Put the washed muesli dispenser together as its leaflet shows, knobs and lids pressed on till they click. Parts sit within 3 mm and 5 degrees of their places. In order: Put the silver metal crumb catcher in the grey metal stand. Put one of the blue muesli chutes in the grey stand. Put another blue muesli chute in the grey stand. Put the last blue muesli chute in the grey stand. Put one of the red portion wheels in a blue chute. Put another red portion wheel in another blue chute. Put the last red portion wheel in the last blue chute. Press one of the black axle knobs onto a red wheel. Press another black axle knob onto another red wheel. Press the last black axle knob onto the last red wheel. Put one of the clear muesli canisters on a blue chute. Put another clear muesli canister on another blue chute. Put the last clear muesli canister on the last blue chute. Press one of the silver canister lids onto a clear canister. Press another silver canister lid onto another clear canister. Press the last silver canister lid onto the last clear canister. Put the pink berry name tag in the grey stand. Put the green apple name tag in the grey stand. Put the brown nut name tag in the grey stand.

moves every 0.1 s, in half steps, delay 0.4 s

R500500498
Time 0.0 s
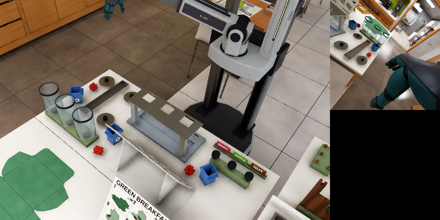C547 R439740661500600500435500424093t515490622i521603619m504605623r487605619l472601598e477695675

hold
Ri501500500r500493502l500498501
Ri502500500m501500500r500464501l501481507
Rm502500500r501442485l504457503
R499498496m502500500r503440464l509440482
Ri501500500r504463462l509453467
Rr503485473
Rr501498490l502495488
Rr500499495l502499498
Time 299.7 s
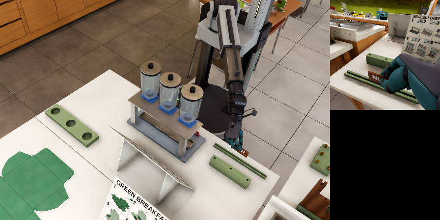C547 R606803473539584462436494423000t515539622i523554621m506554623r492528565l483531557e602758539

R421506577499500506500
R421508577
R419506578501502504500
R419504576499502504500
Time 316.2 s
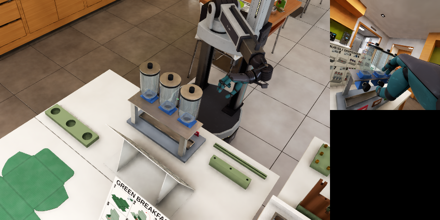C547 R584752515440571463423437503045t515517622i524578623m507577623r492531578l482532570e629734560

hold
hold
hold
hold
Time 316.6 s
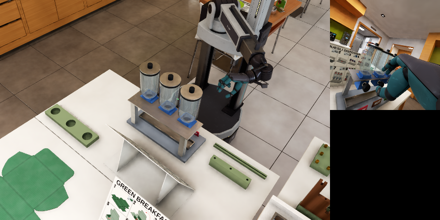C547 R584752515440571463423437503045t515517622i524578623m507577623r492531578l482532570e629734560

hold
hold
hold
hold
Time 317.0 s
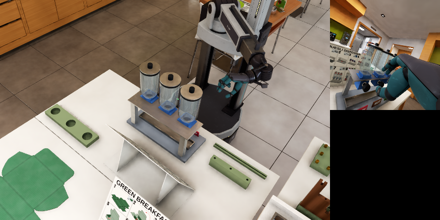C547 R584752515440571463423437503045t515517622i524578623m507577623r492531578l482532570e629734560

hold
hold
hold
hold
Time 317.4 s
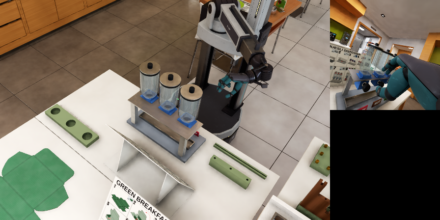C547 R584752515440571463423437503045t515517622i524578623m507577623r492531578l482532570e629734560

done
